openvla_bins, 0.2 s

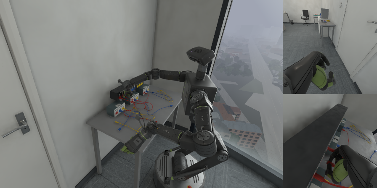R -166 38 1491, -39 81 44, 46 -24 85, 0, tips 18 35 106, 19 55 108, 6 46 62, -10 43 55, -22 42 50. L -108 323 882, -60 51 61, 48 -39 79, 12, tips 17 -28 106, 18 -66 108, 7 -44 74, -10 -41 66, -21 -39 60. Base. Camera 1609, 5 -89 -46

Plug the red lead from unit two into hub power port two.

126 127 128 128 128 128 1 128 128 128 128 128 128 128 128 128 128 128 128 128 128 128 128 128 128 128 128 128 31 128 128 128 128 128 128 128 128 128 128 128 128 128 128 128 128 128 128
